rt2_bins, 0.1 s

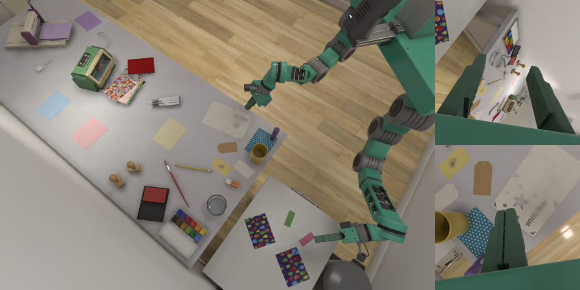R 543 -34 1032, 49 9 -87, 19 -98 0, 0. L 441 583 1068, 87 -8 -49, 49 -4 87, 55. Base. Camera 807 531 2072, -8 -37 -93, -98 22 0

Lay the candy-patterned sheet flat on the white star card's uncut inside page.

0 128 128 128 128 128 128 255 128 128 128 128 128 128 120 130 124 129
